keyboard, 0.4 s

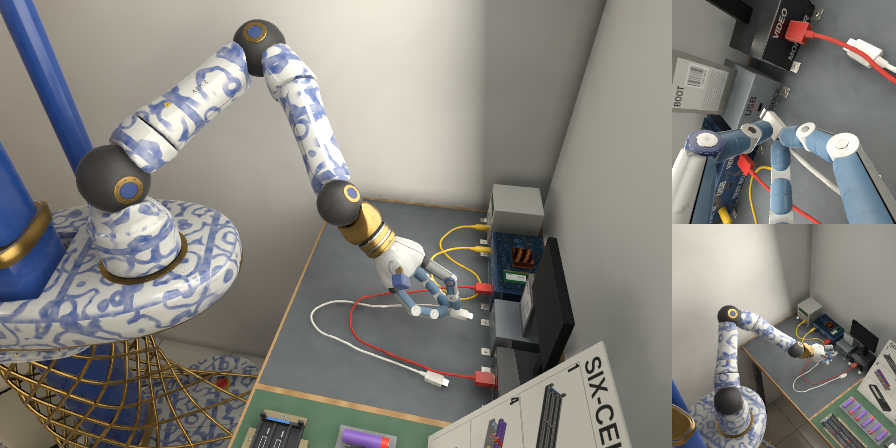R 162 589 518, 68 66 -31, -60 75 28, 7, tips 0 -20 146, 7 0 143, -7 0 143. Base. Camera 651, -2 62 79, 100 4 0

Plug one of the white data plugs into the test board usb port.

> d29 r2 w79 q7 x3
